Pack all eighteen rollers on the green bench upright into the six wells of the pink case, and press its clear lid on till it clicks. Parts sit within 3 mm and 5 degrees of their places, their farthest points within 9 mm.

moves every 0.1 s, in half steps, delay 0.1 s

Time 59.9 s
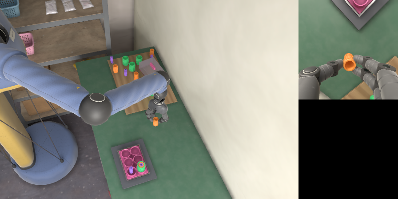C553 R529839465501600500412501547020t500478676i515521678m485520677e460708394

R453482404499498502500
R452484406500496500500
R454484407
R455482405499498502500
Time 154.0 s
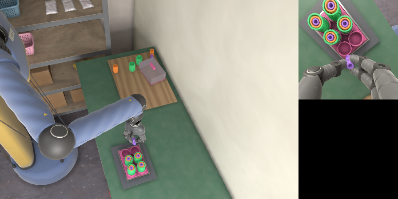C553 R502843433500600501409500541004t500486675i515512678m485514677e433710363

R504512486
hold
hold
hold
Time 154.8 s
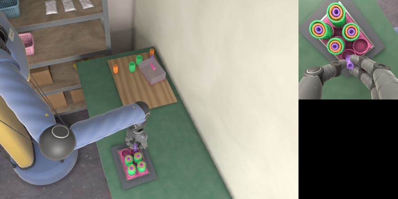C553 R503849430494600502409494541004t500486675i515512678m485514677e436712366

R496514502
R496508500
hold
hold
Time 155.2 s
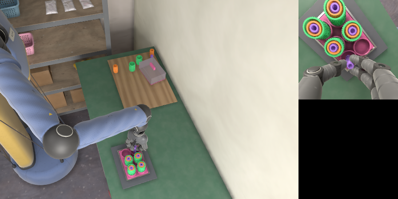C553 R503852430494600502409494541004t500486675i515512678m485514677e437713366

hold
R499498502500498500500t500508497i500493497m500493498
R497498501500496500500t500499500i500499500m500499500
R497498501500500500500t500499500i500501500m500501500
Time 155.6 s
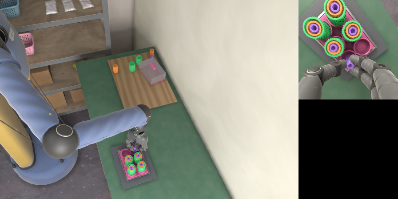C553 R503852430494600502409494540005t500486675i515513678m485514677e437713367

R497500501t500499500i500502500m500502500
R497502501500502500500
R497504501
hold
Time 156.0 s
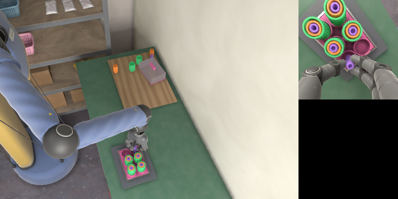C553 R503853430494600502409493541009t500484676i515515678m485517678e437713367

hold
Rt500500499m500499499
hold
Rt500497499i500503499m500503499
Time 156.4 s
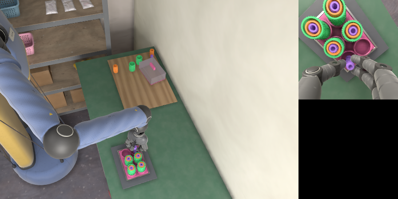C553 R503853430494600502409493541010t500484675i515515678m485517677e437713367

R498496503500498500500t500485500i500516499m500514500
R498494503498496499500t500484501i500519500m500518501
R497476501498496496500t500489502i500512501m500511501
R495458504500498493500i500504501m500503501
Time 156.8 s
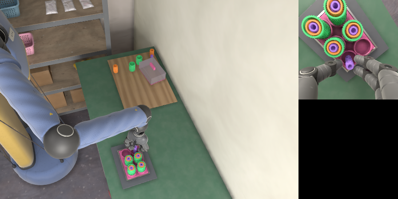C553 R503852430494600501408494540038t500470676i515530677m485530677e437712366

R491444518499500490500
R484442537498500492500i500499500
R479458569
R473478596
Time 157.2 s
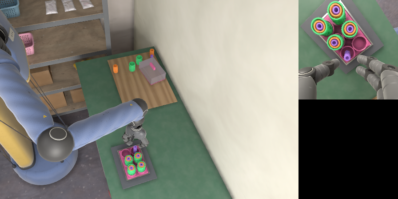C553 R501841436501600501408500539041t500468677i515531678m485531678e435711365

R470494608499502502500e553490551
R470496608
R468496607
R468498604
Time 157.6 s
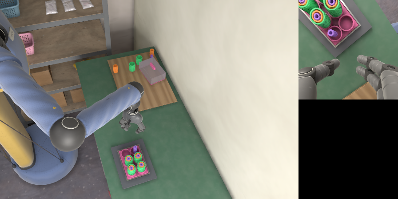C553 R495840459500600500408500540041t500468677i515531678m485531678e447709377

R468496607
R468498607e554494570
R468496607e552492573
R470496608e551500575
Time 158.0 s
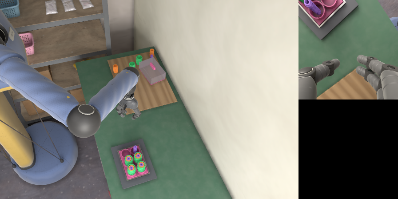C553 R489840482500600500408500540041t500468677i515531678m485531678e459708393

R469498605e548508580
R469498605e545506583
R468500604e542508589
R469494605e539504587
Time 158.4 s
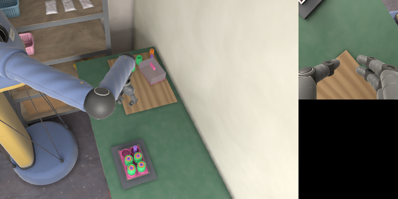C553 R483840506500600500408500540041t500468677i515531678m485531678e470709413

R468496604e536506592
R468496607500502500500
R468498607
R469498605
